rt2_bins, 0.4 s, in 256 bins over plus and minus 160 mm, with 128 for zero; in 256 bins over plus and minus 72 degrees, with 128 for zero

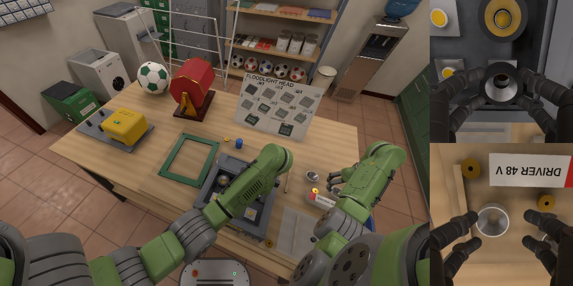R 418 -535 78, -1 1 -100, 41 91 1, 54, tips 18 -35 147, 18 35 147, -18 35 147, -18 -34 146. L 390 -180 106, 0 0 -100, 91 -42 0, 36, tips 19 26 146, 18 -26 146, -18 -26 146, -18 26 146. Base. Head 0 52. Camera 109 -3 789, 62 0 -79, 0 -100 0

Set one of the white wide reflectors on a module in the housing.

0 128 118 125 128 128 128 146 128 128 128 128 128 128 128 128 128 128 128 128 128 128 128 128 128 128 212 128 128 128 128 128 128 128 128 128 128 128 128 128 128 128 128 128
